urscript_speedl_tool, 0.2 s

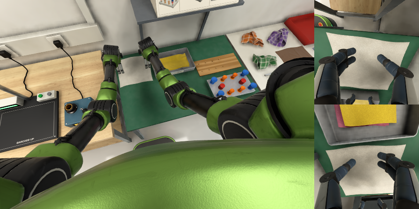R -77 768 629, 0 100 -1, 25 -1 -97, 51, tips 0 -34 146, 12 33 147, -12 33 147. L -265 768 581, 0 100 -1, -25 1 97, 50, tips 0 34 146, 12 -33 147, -12 -33 147. Base. Head -15 69. Camera 1630, 0 93 36, 100 0 0

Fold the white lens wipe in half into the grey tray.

speedl(in_tool([-0.010, -0.002, 0.040, 0.00, 0.00, 0.00]), a=5) # right
rq_move(153) # right
set_thumb([0.000, 0.000, 0.000]) # right
set_index([0.000, 0.000, 0.000]) # right
set_middle([0.000, 0.000, 0.000]) # right
speedl(in_tool([0.009, 0.007, 0.037, 0.00, 0.00, 0.00]), a=5) # left
rq_move(153) # left
set_thumb([0.000, 0.000, 0.000]) # left
set_index([0.000, 0.000, 0.000]) # left
set_middle([0.000, 0.001, -0.006]) # left
set_base([0.000, 0.000, 0.00])
set_head([0.00, 0.00])
